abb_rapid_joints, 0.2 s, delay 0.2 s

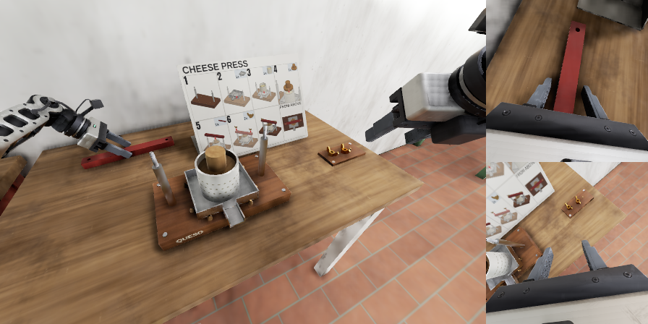R joints 86 59 -53 132 -103 104 65, 410 -220 225, 57 1 -82, 1 -100 0, 56. L joints 73 54 -69 37 -64 78 -80, 571 452 25, 34 -51 -79, -83 -55 0, 58. Torso joints 310. Base. Head 6 41. Camera 124 8 392, 75 8 -66, 10 -99 0
T_ROB_R: MoveAbsJ [85.9,58.6,-53.0,132.1,-102.8,104.0,65.2], vmax, fine, tool0;
T_ROB_R: g_MoveTo 56.2;
T_ROB_L: MoveAbsJ [72.7,53.8,-69.1,37.3,-64.2,77.5,-79.9], vmax, fine, tool0;
T_ROB_L: g_MoveTo 58.0;
Set_torso [310.3];
Set_base [0.0,0.0,0.0];
Set_head [5.8,41.0];

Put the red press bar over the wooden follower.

T_ROB_L: MoveAbsJ [72.2,53.4,-69.0,37.0,-64.2,77.0,-80.2], vmax, fine, tool0;
Set_base [-0.1,0.0,0.0];
